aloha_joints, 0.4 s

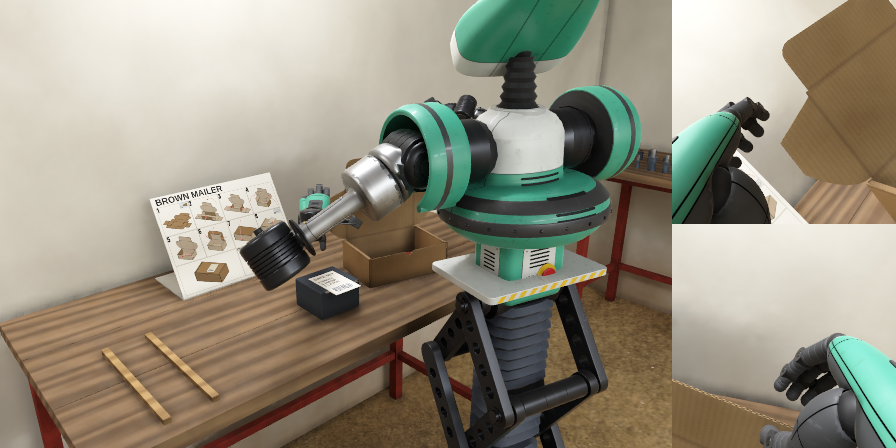R joints 50 42 -43 114 33 -59 59, 568 -78 1194, 38 42 -82, 91 1 42, 32, tips 15 23 124, 21 71 125, 4 70 125, -13 72 122, -27 73 109. L joints 1 63 -27 118 -33 -10 88, 495 191 1034, 63 -32 -71, -63 33 -70, 96, tips 15 34 109, 20 -129 108, 4 -118 113, -16 -110 114, -28 -92 105. Torso joints 380. Base. Camera -859 766 1559, 86 -39 -34, -42 -91 -3
[0.023, 1.107, -0.464, 2.064, -0.571, -0.177, 1.534, 1.00, 0.015, 0.034, 0.109, 0.020, -0.129, 0.108, 0.004, -0.118, 0.113, -0.016, -0.110, 0.114, -0.028, -0.092, 0.105, 0.881, 0.735, -0.744, 1.987, 0.579, -1.021, 1.026, 0.34, 0.015, 0.023, 0.124, 0.021, 0.071, 0.125, 0.004, 0.070, 0.125, -0.013, 0.072, 0.122, -0.027, 0.073, 0.109, 0.380, 0.000, 0.000, 0.000]

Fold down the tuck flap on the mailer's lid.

[0.023, 1.107, -0.464, 2.064, -0.571, -0.177, 1.534, 1.00, 0.015, 0.037, 0.106, 0.021, -0.130, 0.107, 0.004, -0.131, 0.109, -0.013, -0.131, 0.104, -0.031, -0.126, 0.083, 0.869, 0.735, -0.746, 1.986, 0.569, -1.011, 1.027, 0.34, 0.015, 0.024, 0.124, 0.021, 0.070, 0.125, 0.004, 0.070, 0.125, -0.013, 0.072, 0.122, -0.027, 0.073, 0.109, 0.380, 0.000, 0.000, 0.000]
